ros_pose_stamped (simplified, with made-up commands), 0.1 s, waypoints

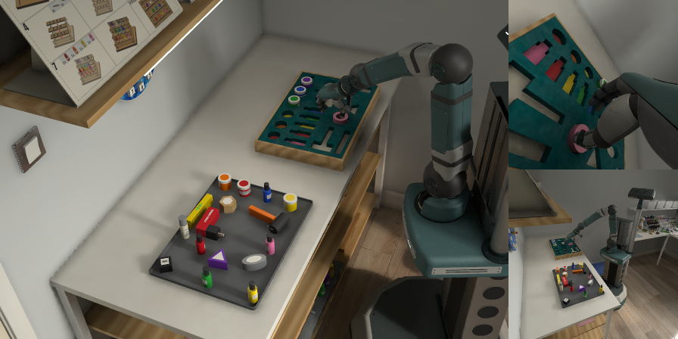R 334 -383 104, -14 -25 -96, 83 -56 2, 51, tips 15 14 125, 21 80 126, 4 80 125. Base. Camera 482 1290 1338, 5 -75 -66, -100 -2 -6
pose: {position: {x: 0.3337, y: -0.3829, z: 0.1042}, orientation: {x: 0.874, y: 0.464, z: -0.123, w: 0.079}}
gripper: {position: 0.0509}
thumb: {thumb_x: 0.0152, thumb_y: 0.0138, thumb_z: 0.1246}
index: {index_x: 0.0210, index_y: 0.0799, index_z: 0.1257}
middle: {middle_x: 0.0043, middle_y: 0.0797, middle_z: 0.1252}
base: {forward: 0.0000, left: 0.0000, turn_left: 0.000}

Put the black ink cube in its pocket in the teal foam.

pose: {position: {x: 0.4046, y: -0.3021, z: 0.1085}, orientation: {x: 0.834, y: 0.538, z: -0.096, w: 0.074}}
gripper: {position: 0.0498}
thumb: {thumb_x: 0.0152, thumb_y: 0.0137, thumb_z: 0.1246}
index: {index_x: 0.0211, index_y: 0.0786, index_z: 0.1257}
middle: {middle_x: 0.0043, middle_y: 0.0787, middle_z: 0.1252}
base: {forward: 0.0004, left: 0.0000, turn_left: 0.001}
